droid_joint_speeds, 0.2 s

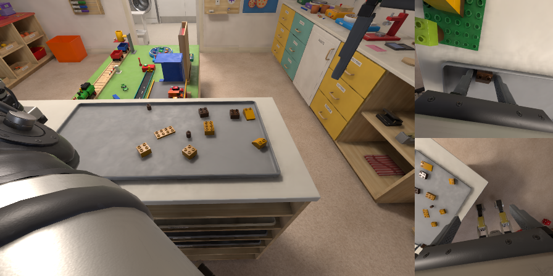R joints 125 10 -95 80 -56 98 -109, 403 8 317, 0 0 -100, 0 -100 0, 110. L joints 40 129 -98 97 -54 42 -103, 56 632 24, 0 0 -100, 79 61 0, 49. Torso joints 355. Base. Head 40 46. Camera 102 52 429, 53 45 -72, 64 -76 0

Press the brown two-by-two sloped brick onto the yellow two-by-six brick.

[0.00, 0.00, 0.00, 0.00, 0.00, 0.00, 0.00, 0.00, 0.00, 0.00, -0.01, 0.00, 0.00, -0.01, 0.00, 0.56, 0.000, 0.000, 0.000, 0.00, 0.00, 0.00]
